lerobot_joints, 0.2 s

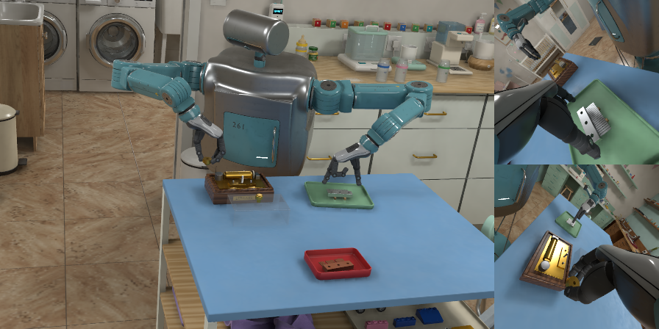R joints 116 30 -91 88 124 -67 -46, 525 -48 939, 0 0 -100, -16 99 0, 19, tips 15 28 125, 24 61 125, 6 63 125. L joints 83 108 -74 132 123 -59 -58, 336 342 861, -1 -1 -100, -32 95 0, 67, tips 15 9 124, 15 -102 125, 6 -44 74. Torso joints 165. Base. Camera 2238 413 1680, -90 -18 -39, -23 97 9
{"right_j1.pos": 115.5, "right_j2.pos": 30.4, "right_j3.pos": -90.8, "right_j4.pos": 88.2, "right_j5.pos": 123.8, "right_j6.pos": -67.3, "right_j7.pos": -45.5, "right_grip.pos": 20, "right_thumb_x.pos": 15.0, "right_thumb_y.pos": 28.1, "right_thumb_z.pos": 124.5, "right_index_x.pos": 23.9, "right_index_y.pos": 60.9, "right_index_z.pos": 124.9, "right_middle_x.pos": 5.7, "right_middle_y.pos": 63.3, "right_middle_z.pos": 124.6, "left_j1.pos": 83.1, "left_j2.pos": 108.1, "left_j3.pos": -73.5, "left_j4.pos": 131.8, "left_j5.pos": 123.3, "left_j6.pos": -58.9, "left_j7.pos": -57.8, "left_grip.pos": 70, "left_thumb_x.pos": 14.7, "left_thumb_y.pos": 9.2, "left_thumb_z.pos": 123.9, "left_index_x.pos": 15.0, "left_index_y.pos": -101.5, "left_index_z.pos": 125.1, "left_middle_x.pos": 6.4, "left_middle_y.pos": -43.6, "left_middle_z.pos": 74.2, "t1.pos": 164.6, "forward.pos": 0.0, "left.pos": 0.0, "turn_left.pos": 0.0}

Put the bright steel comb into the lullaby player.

{"right_j1.pos": 115.5, "right_j2.pos": 30.4, "right_j3.pos": -90.8, "right_j4.pos": 88.2, "right_j5.pos": 123.8, "right_j6.pos": -67.4, "right_j7.pos": -45.5, "right_grip.pos": 4, "right_thumb_x.pos": 14.6, "right_thumb_y.pos": 39.3, "right_thumb_z.pos": 121.9, "right_index_x.pos": 23.3, "right_index_y.pos": 57.2, "right_index_z.pos": 123.6, "right_middle_x.pos": 6.4, "right_middle_y.pos": 57.3, "right_middle_z.pos": 122.6, "left_j1.pos": 81.3, "left_j2.pos": 107.5, "left_j3.pos": -76.3, "left_j4.pos": 131.6, "left_j5.pos": 121.5, "left_j6.pos": -55.7, "left_j7.pos": -59.5, "left_grip.pos": 69, "left_thumb_x.pos": 14.8, "left_thumb_y.pos": 8.5, "left_thumb_z.pos": 124.5, "left_index_x.pos": 15.0, "left_index_y.pos": -103.3, "left_index_z.pos": 125.1, "left_middle_x.pos": 6.1, "left_middle_y.pos": -43.1, "left_middle_z.pos": 74.1, "t1.pos": 164.6, "forward.pos": -0.1, "left.pos": 0.0, "turn_left.pos": 0.0}
